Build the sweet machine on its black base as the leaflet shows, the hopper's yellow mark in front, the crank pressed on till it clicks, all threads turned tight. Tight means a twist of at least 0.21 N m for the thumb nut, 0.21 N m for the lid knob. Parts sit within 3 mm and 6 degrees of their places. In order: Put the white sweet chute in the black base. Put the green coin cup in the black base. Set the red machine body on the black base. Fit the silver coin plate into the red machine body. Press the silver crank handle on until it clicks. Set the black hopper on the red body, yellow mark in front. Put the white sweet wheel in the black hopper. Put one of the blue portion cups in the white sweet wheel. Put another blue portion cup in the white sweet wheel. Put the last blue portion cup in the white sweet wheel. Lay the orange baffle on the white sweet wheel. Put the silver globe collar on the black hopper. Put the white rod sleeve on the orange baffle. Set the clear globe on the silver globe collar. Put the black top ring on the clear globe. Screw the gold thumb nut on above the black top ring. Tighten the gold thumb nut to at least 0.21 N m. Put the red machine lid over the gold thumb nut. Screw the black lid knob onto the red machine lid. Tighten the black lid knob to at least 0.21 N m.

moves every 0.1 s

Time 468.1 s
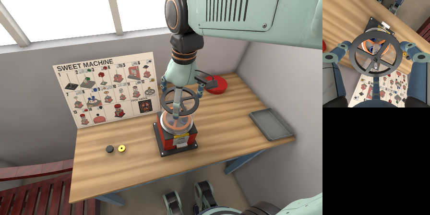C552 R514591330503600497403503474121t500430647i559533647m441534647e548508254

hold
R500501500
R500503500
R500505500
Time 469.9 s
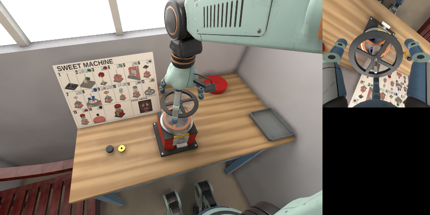C552 R514594330503600497403503474142t500421647i568539647m432539647e548509255

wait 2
R500498500
R497488500
R491479502t500507500i495497500m505497500
R481479504t500512500i491495500m510494500
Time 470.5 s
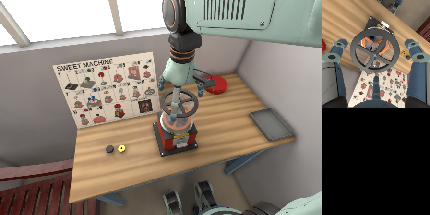C552 R512589330503600497403503474139t500422647i567539647m433539647e548509255

R473484506i491495499
R467488505t500508499i491495499m509495499
R466492503t500505499i491495499m509495499
R465496501501499501500t500505500i490494500m509495500
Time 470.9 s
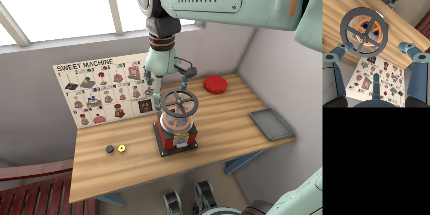C552 R501584332504600497403503474115t500434647i557533647m444533647e545510261

R466500500t500506500i489494500m510494500
R466505498t500507500i489494500m511494500
R467511496500500501500t500508500i489494500m510494500
R469515494t500508500i489494496m510494497
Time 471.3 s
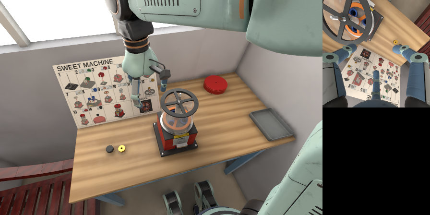C552 R484586331503600498404503473088t500443647i543525646m457525647e540512267

R472519493t500508500i490494492m510494492
R474523492500500501500t500508500i488493487m510494489
R477525491t500509499i490494490m511494489
R480526491t500512493i496498494m504498494
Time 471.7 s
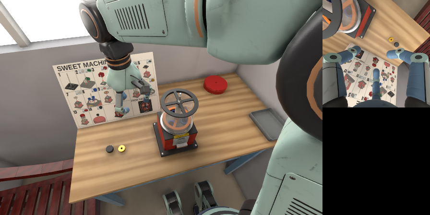C552 R474594328503600498404502473063t500451647i530517637m469518638e534514271

R481528491501500501500t500512490i497498497m504498496
R483530491t500513488i498499499m502498499
R485530491t500509494i498499499m500499500
R487531491500500501500t500503501i495497498m504498498
